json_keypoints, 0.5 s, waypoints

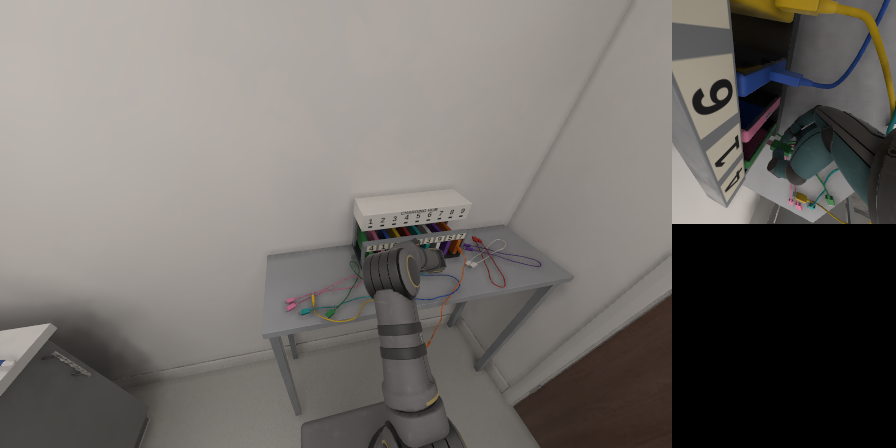R 551 -98 914, 59 81 -3, 0 -3 -100, 3, tips 16 27 91, 15 48 92, 6 38 52. Base. Camera 26 140 1504, 79 -17 -59, -21 -98 0
{"arm": {"points": [479.7, -195.0, 917.2, 550.6, -97.9, 925.9, 550.7, -98.8, 902.4], "thumb": [15.5, 27.1, 91.0], "index": [15.4, 48.3, 91.8], "middle": [5.5, 37.9, 52.5]}, "base": [0.0, 0.0, 0.000]}

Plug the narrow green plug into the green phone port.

{"arm": {"points": [484.4, -194.3, 918.8, 555.6, -97.3, 925.7, 555.7, -98.1, 905.7], "thumb": [16.3, 35.2, 87.2], "index": [17.3, 40.4, 86.7], "middle": [5.6, 38.0, 52.4]}, "base": [0.0, -0.1, 0.000]}
